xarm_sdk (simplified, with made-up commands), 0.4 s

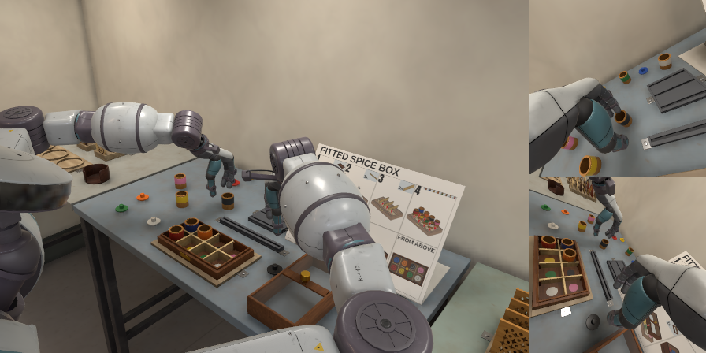R 744 174 944, 0 0 -100, 45 89 1, 52, tips 21 22 154, 34 94 155, 9 94 155. L 740 500 900, -1 1 -100, -89 -45 1, 53, tips 21 -21 153, 30 -95 155, 5 -94 155. Base. Camera 238 -608 1511, 47 77 -43, 86 -51 1
right.set_servo_cartesian([743.9, 174.3, 944.3, 179.6, 0.1, 153.2])
right.set_gripper_position(371)
right.move_thumb(21.4, 21.9, 153.6)
right.move_index(33.7, 94.4, 154.7)
right.move_middle(9.2, 94.2, 154.7)
left.set_servo_cartesian([739.8, 500.2, 899.5, 179.5, 0.9, -63.0])
left.set_gripper_position(377)
left.move_thumb(21.0, -21.2, 153.4)
left.move_index(29.5, -94.6, 154.9)
left.move_middle(5.4, -94.0, 154.8)
base.move(0.0, 0.0, 0.0)

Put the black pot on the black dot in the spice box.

right.set_servo_cartesian([744.0, 174.4, 944.0, 179.7, 0.1, 153.2])
right.set_gripper_position(375)
right.move_thumb(21.5, 22.0, 153.6)
right.move_index(33.7, 94.2, 154.7)
right.move_middle(9.2, 93.9, 154.7)
left.set_servo_cartesian([777.3, 522.8, 879.2, 180.1, 0.0, -71.9])
left.move_thumb(20.9, -20.8, 153.3)
left.move_middle(5.5, -94.1, 154.7)
base.move(-0.2, 0.0, 0.0)
